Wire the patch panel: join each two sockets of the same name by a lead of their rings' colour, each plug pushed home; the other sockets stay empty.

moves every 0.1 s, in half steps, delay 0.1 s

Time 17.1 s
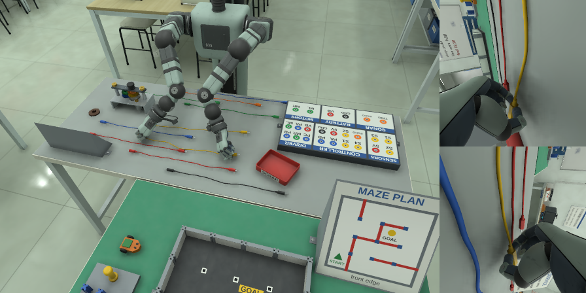C547 R400728485435573522468500405001t515529590i515548591m505536556r491533551e436647549 L503729451566572479531500595001t515471590i516452591m505463557r491466551e514650524

R534432491497508480500m500500498r500501498 L514432499511488522500r500499498
R535436487495512474500r500501498 L524436497513484527500m500500498r500499498
R535444487495512472500t501507498i501494497m500501498 L526442497513484531500i501506497m500499498r500499498
R535446487495512470500 L526446497513486531500
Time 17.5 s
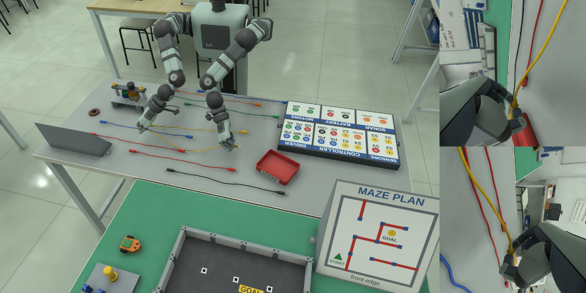C547 R407716482448582524462503408002t514528589i515548591m505536554r491534548e436639552 L505716451555583490522497597002t515472590i515452591m505463554r491465549e524639524

R536446489495512470500r500501499 L526446497513486531500
R534448489495514472500 L526446497511484530500r500499499
R534450489493514472500 L526446497511482530500
R534450489493512472500 L526448497509482532500
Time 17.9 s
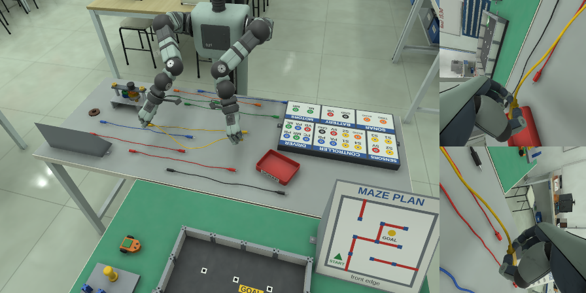C547 R414706479466591524456507411002t515528590i515548591m505537553r491535547e436636553 L509707450538592502514492599002t515472590i515452591m505462553r491465547e532634524

R534448489493512472500 L526450497509482532500
R534450491491514472500 L528450497507482532500
R536452491491514472500 L528450499507482530500
R536454491491514472500e520514491 L528452499505482530500
